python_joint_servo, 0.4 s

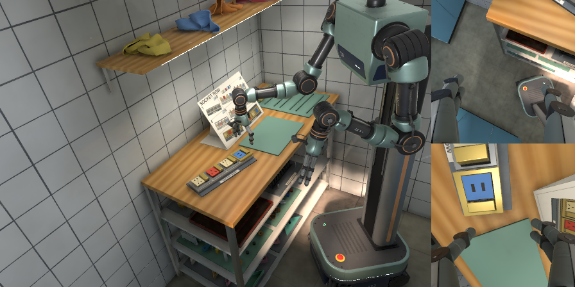R joints 24 -2 69 -2 -93 60, 552 -216 87, 0 0 -100, 52 -86 0, 94, tips 0 -56 145, 12 55 146, -12 55 146. L joints -12 5 135 4 -106 72, 387 253 214, 29 0 -96, -35 -93 -10, 126, tips 0 75 145, 12 -74 147, -12 -74 147. Torso joints 885. Base. Camera 683 1161 1011, 1 -83 -56, -98 9 -15
right.servo_j([0.424, -0.033, 1.205, -0.028, -1.626, 1.041])
right.gripper.move(0.094)
right.move_thumb(0.000, -0.056, 0.145)
right.move_index(0.012, 0.055, 0.146)
right.move_middle(-0.012, 0.055, 0.146)
left.servo_j([-0.217, 0.081, 2.364, 0.071, -1.843, 1.256])
left.gripper.move(0.126)
left.move_thumb(0.000, 0.075, 0.145)
left.move_index(0.012, -0.074, 0.147)
left.move_middle(-0.012, -0.074, 0.147)
torso.move(0.885)
base.move(0.000, 0.000, 0.000)

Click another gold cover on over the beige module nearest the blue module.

right.servo_j([0.434, -0.041, 1.187, -0.037, -1.620, 1.045])
right.move_index(0.012, 0.056, 0.146)
left.servo_j([-0.210, 0.111, 2.350, 0.102, -1.837, 1.279])
base.move(-0.056, -0.083, -0.092)
